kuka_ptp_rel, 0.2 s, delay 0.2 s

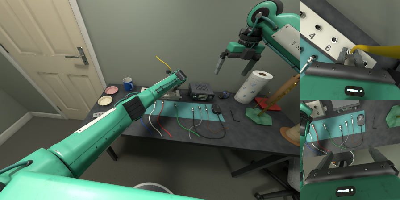R joints 96 46 -69 88 -87 115 -136, 621 -308 349, 0 0 -100, 0 -100 0, 110. L joints 71 -15 -57 32 20 -81 72, 821 -53 60, 44 24 -86, 48 -88 0, 25. Torso joints 563. Camera 138 8 598, 71 9 -70, 12 -99 0

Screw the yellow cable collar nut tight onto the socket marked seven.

R: PTP_REL {A1 0.02, A2 0.02, A3 0.01, A4 -0.07, A5 0.01, A6 0.02, A7 -0.07}
L: PTP_REL {A1 -2.05, A2 6.10, A3 -0.67, A4 9.17, A5 6.70, A6 4.67, A7 -17.22}
L: GRIP(13.6)
